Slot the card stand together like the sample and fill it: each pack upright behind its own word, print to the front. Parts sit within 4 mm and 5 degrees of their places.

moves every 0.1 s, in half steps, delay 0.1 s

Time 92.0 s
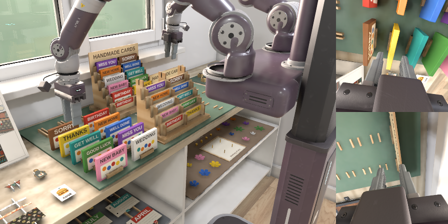C525 R506594616492599507424489565030e553509566 L428608460497600498576501436036e477499452

R496522513
R500510503
hold
R501500499501500501500
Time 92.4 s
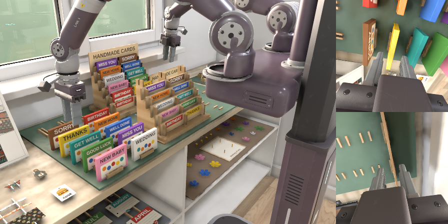C525 R505598619491599508424489565030e553513567 L428608460497600498576501436036e477499452

hold
hold
R500522500
R497544503
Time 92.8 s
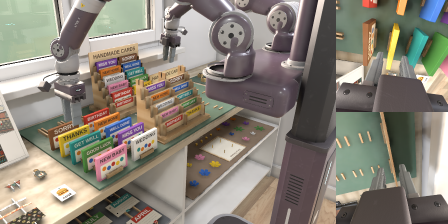C525 R505599619491599508424488564030e553513567 L428608460497600498576501436036e477499452

R497556503
R497550503
R499540501
R499528501
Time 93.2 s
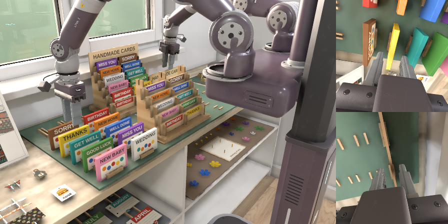C525 R504609619491599508424488564030e551522568 L428608460497600498576501436036e477499452

hold
hold
R504498498
R504500498500500500470
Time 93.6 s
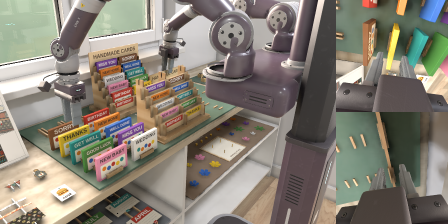C525 R503613620491599508424488564030e551526569 L428608460497600498576501436036e477499452

hold
hold
hold
R499494501
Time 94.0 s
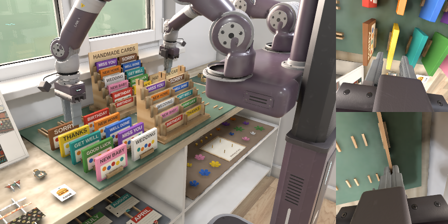C525 R504613619492599507424489565005e551526569 L428607460497600498576501436036e477499452

R499478501
R499454501
R503428497
R512412490
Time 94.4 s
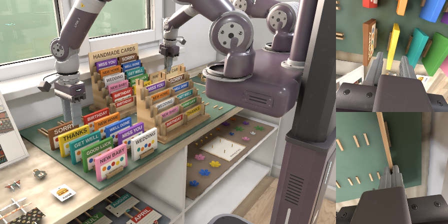C525 R504610619493599507424490565005e551523569 L428608460497600498576501436036e477499452

R535414467499500499500
R552422448497500497500
R563430436496500496500
R568436432494500494500
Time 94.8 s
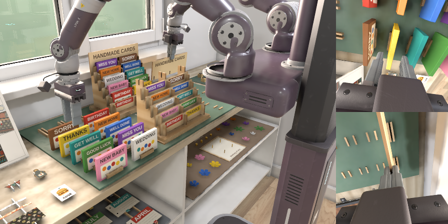C525 R509593613491599508424488564004e555501564 L428608460497600498576500436036e477499452

R568438432494500494500
R568438429496500493500
R568438429496500493500
R569440430494500494500
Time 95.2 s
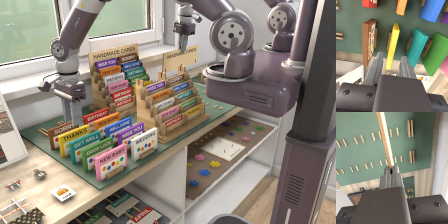C525 R523580599494600506424492565004e564482554 L428608460497600498576500436036e477499452

R568440432494500494500
R565440429494500494500
R555442422
R539446416496500496500
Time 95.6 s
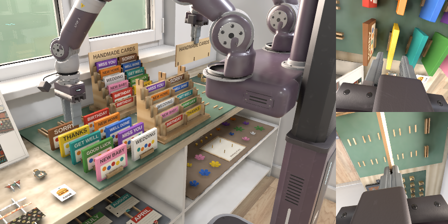C525 R536567585497600503424496565004e575468542 L428608460497600498576501436036e477499452

R506458406496500496500
R473474403
R448488409
R436494414
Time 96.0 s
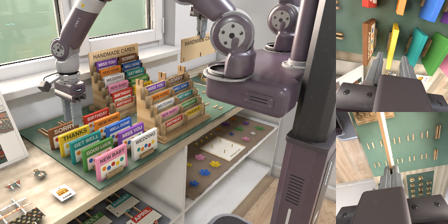C525 R538559566499600502424498565004e582461529 L428607460497600498576501436036e477499452

R430496414497500500500
R431498413
R430498414
R430498414
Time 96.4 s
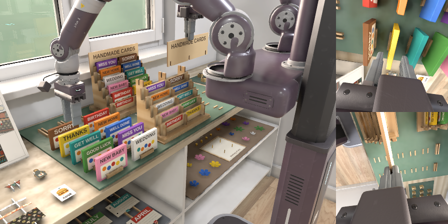C525 R523558548500600502424499565004e576461524 L428608460497600498576501436036e477499452

R430498414
R431500415
R437500424
R447502436
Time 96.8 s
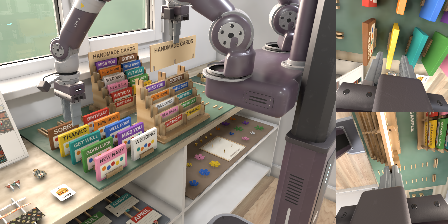C525 R508559530500600501424499565004e567465518 L428608460497600498576501436036e477499452

R462506459
R477510478
R488508492
hold
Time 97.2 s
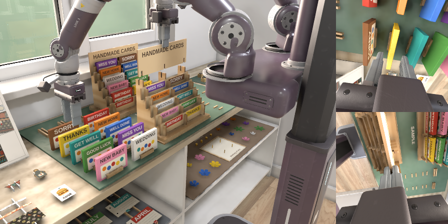C525 R499560521499600501424499565004e560469515 L428608460497600498576501436036e477499452

hold
hold
hold
R501520501
R500540503
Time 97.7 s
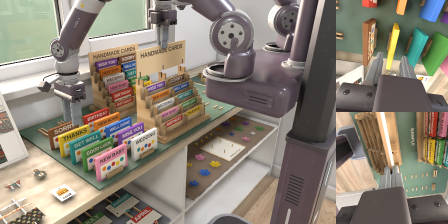C525 R498561521499600501424499565004e559469514 L428608460497600498576501436036e477499452

R500546503
R501540501
R504532501
R504524501
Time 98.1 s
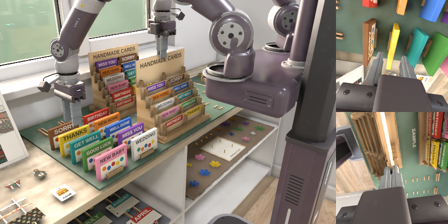C525 R498571521499600501424499565004e555472515 L428608460497600498576501436036e477499452

R503512500
hold
hold
R503500500500500500518 L503520500
